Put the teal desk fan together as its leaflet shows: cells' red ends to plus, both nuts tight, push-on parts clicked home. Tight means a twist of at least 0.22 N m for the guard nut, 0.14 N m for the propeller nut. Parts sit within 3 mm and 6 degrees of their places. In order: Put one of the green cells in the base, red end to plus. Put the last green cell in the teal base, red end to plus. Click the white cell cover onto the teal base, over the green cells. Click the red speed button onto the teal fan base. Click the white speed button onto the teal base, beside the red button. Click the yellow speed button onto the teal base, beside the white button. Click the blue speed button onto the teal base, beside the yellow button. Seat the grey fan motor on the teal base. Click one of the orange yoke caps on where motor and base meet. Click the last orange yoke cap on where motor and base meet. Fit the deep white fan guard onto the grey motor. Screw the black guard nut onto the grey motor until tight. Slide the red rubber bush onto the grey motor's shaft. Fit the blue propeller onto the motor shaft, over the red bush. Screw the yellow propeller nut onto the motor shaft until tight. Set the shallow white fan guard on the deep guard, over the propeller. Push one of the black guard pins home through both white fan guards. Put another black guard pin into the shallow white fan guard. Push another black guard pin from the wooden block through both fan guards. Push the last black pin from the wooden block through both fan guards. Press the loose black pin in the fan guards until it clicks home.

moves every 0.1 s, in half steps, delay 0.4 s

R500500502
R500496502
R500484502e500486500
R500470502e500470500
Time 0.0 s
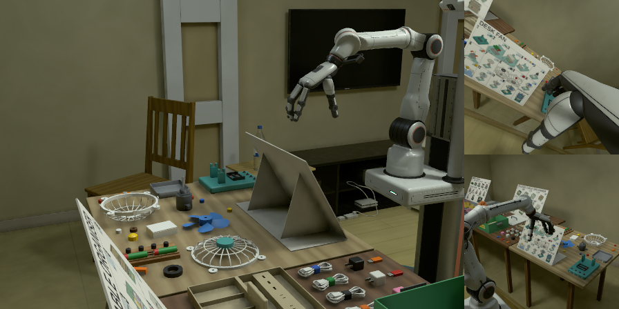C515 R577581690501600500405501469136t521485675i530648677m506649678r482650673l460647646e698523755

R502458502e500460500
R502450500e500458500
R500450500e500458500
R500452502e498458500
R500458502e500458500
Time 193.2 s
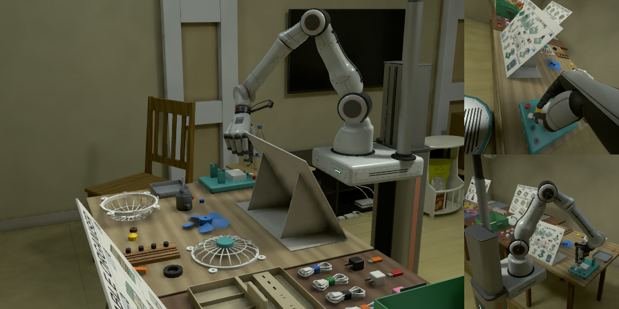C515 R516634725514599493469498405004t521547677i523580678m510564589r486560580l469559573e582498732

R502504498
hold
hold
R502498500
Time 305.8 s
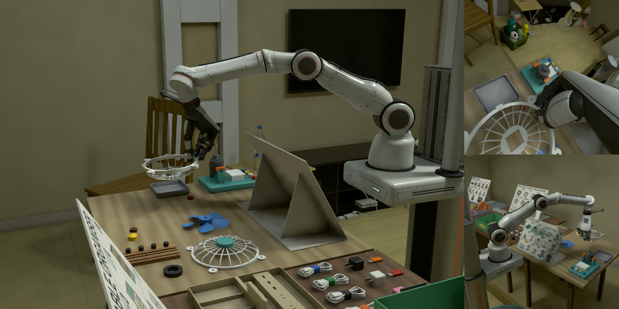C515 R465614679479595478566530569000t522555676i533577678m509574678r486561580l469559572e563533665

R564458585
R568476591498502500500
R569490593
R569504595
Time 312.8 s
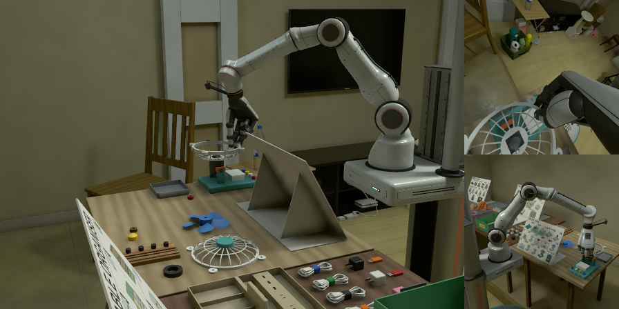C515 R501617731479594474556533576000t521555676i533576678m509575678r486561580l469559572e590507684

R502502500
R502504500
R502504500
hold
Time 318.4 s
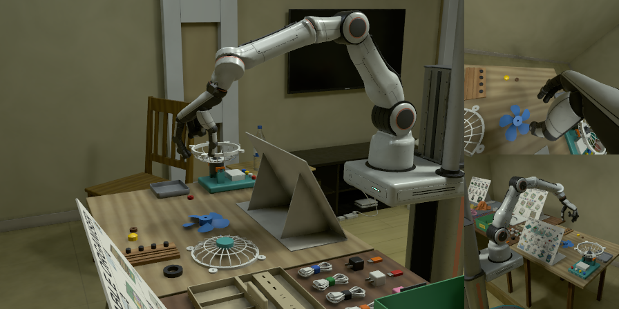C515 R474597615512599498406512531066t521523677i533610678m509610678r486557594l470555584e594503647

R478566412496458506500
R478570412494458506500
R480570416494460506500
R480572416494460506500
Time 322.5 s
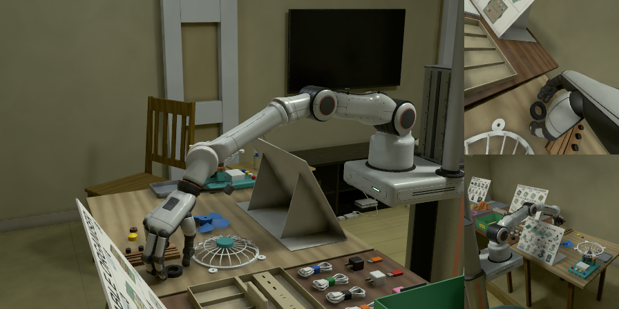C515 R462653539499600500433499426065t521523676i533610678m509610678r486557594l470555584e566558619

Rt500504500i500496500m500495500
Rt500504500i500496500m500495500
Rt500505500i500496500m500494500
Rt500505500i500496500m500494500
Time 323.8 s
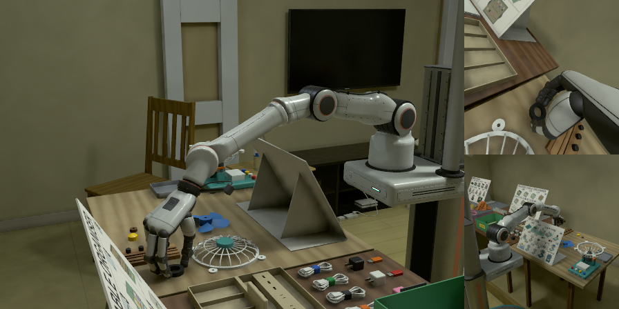C515 R462653539499600500433499426044t521530676i534596678m509596678r486557594l470555584e566558619

Ri499494499r499500496
Rr499501496l500501497
Rr500501496l500500497
R502498502r500501496l500501497
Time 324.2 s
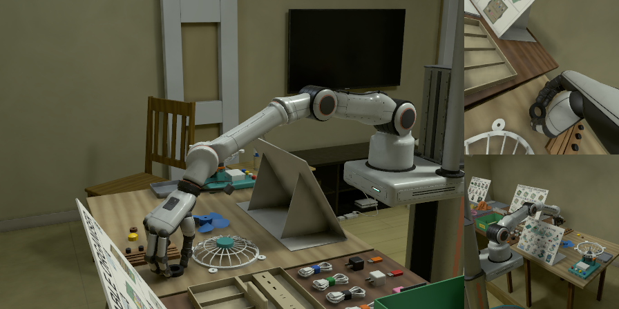C515 R462653539499600500433499426042t522532677i533595678m509595678r486557589l470556580e566558619

R502490502
R502478506t500514497i500495499m500491497r499501497l500501498
R503462520498498500500t500512498i500497499m500492497r499502498l500501498
R507450539500496500500
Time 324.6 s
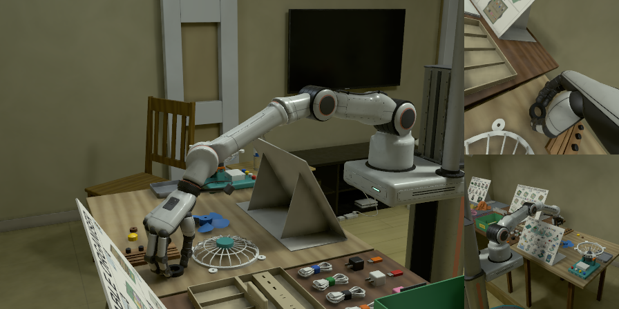C515 R462653539499600500433499426042t522532677i533595678m509595678r486558584l470558576e566558619

R510434559500494500500i499496499r500502499l500501499
R513418573500492498500r500502499
R510412583500490498500t500514497
R512410583500490498500t500516497i499495499m500491497
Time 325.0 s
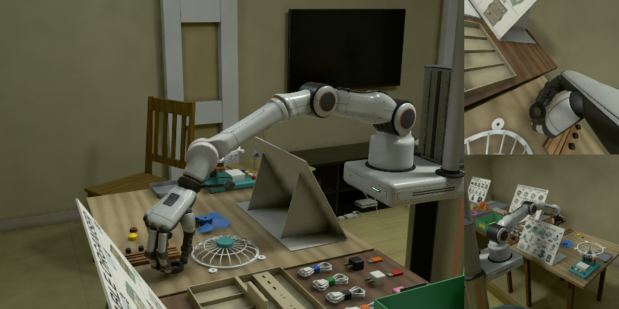C515 R462650541499600499433499425042t522532677i534595678m509595678r486559581l469559573e566554620

R512410583500490498500t500517497i499494499m499490497
R514410583502490496500
R514412583502490496500
R512412583502490496500
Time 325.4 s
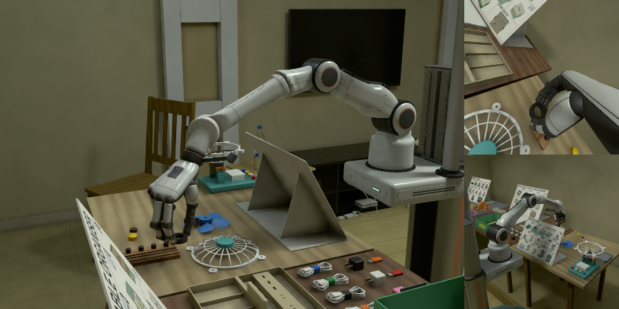C515 R464634555498600499438498422042t522532677i534595678m509595678r486561579l469560572e570536629

R512418587502490496500
R513426595502490496500
R514438605500488496500
R516452611500488496500
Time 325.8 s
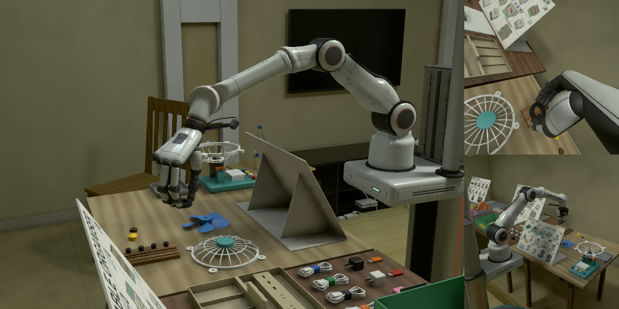C515 R466615572498600498443498418041t522532677i534595678m508595678r486561579l469560572e575522639

R518468616502486498500
R518478616502486498500
R517486620502486496500
R517492620502486496500
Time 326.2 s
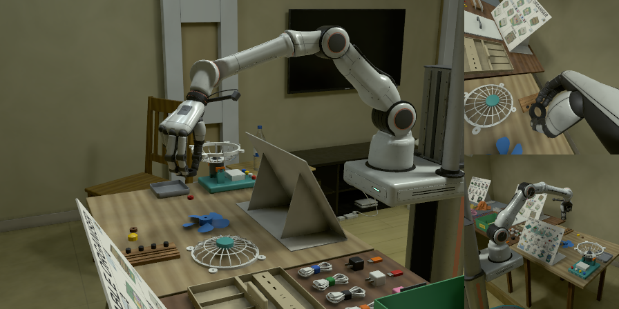C515 R469599592499600498450498413041t522532677i533595678m508595678r486561579l469560572e580513649

R517496620500486496500
R518498618500488496500
R515500619502488496500
R515500619502486496500
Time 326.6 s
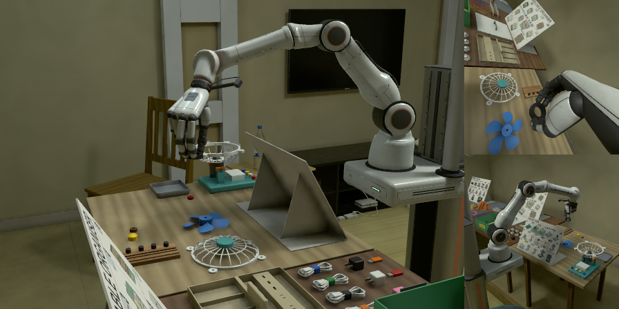C515 R473594620498600499460498408041t522532677i533595678m508595678r486561579l469560572e584509662

R518500618502486496500
R517500620502486496500
R517500620502486496500t499516496m500490496
R517500620502486496500
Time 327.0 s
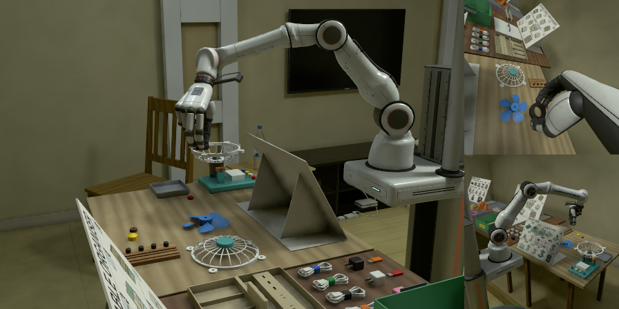C515 R476594645499600498469498405041t522532677i533595678m508595678r486561579l469560572e583510671

R518500618502488498500
R517504620502488498500
R518512618502486496500
R516524613502486496500
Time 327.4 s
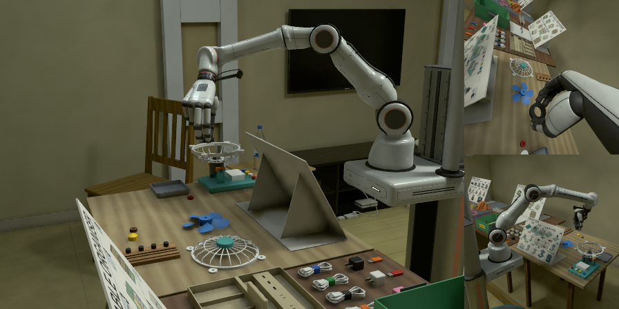C515 R479594668499600498479498402041t522532677i533595678m508595678r486561579l469560572e581513679

R515546603502488496500
R514566589502490498500
R510578559502494498500
R508578533502496498500
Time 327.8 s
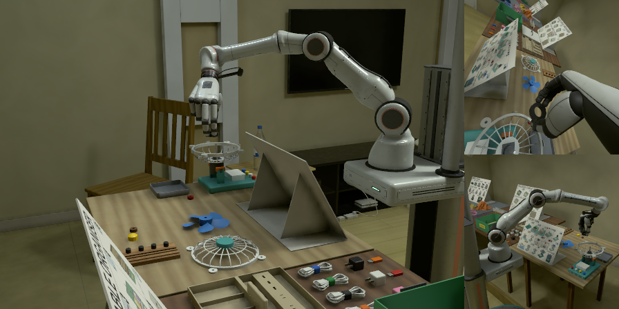C515 R482595696499600498490498401041t521532676i533595678m509595678r486561579l469560572e576523693

R503560510
R502536502
R504514498
R504502498t500514498i499496499
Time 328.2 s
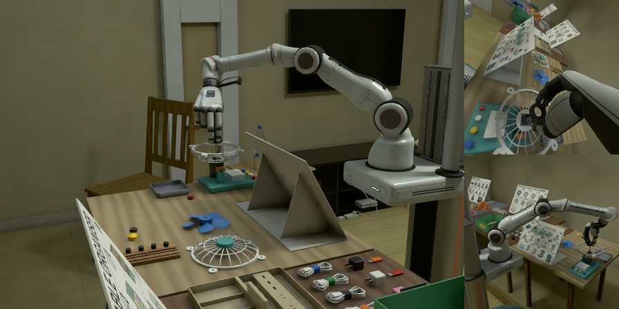C515 R484610713500600498496498400041t521532676i533595678m509595678r486561579l469560572e571534700

Rt499511498i499497499m500492497
hold
Rt500512498
Rt500514497m500492497
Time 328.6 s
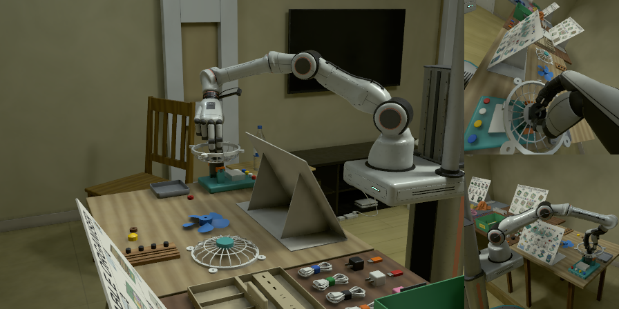C515 R485618713501600498497498400041t521532676i533595678m509595678r486561579l469560572e571536701

Rt500516497i500496499m500491497
Rt500517497i500495499m500490497
hold
Ri499495499
Rt500514497i499496499
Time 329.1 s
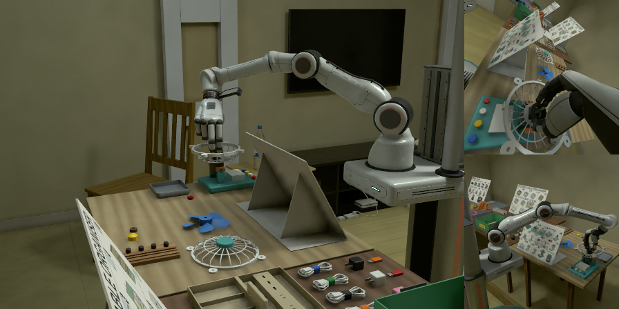C515 R485617713501600499497499400042t521532677i533595678m509595678r486561579l469560572e571535700

Rt500511498i499497499m500492497
hold
R502498496
Rt500513498m500491497
Rt500515497i499495499
Rt500517497m500490496
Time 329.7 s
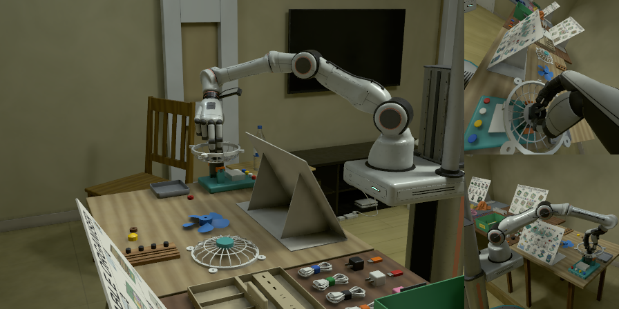C515 R485617713501600499497499400042t521532677i533595678m509595678r486561579l469560572e571535700

hold
R504500498
R504506496500500502500t500514497i499496499m500491497
R502508496t500512498i500497500m500492498
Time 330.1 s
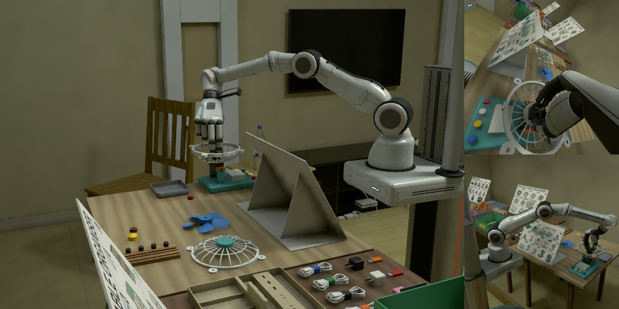C515 R484618713501600499497499400042t521532677i533595677m509595678r486561579l469560572e571535700

R502508498
R502506498
hold
hold
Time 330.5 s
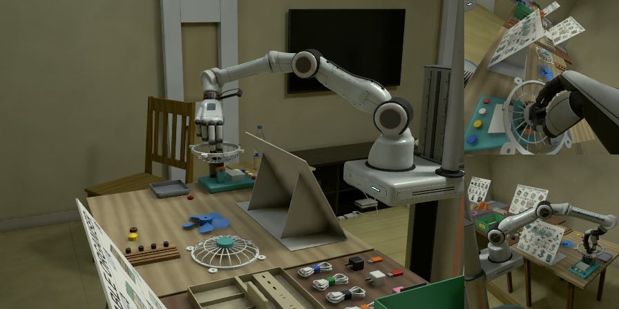C515 R485619713500600499497499400042t521532677i533595678m509595678r486561579l469560572e571535700

hold
hold
R502502500
R502506500
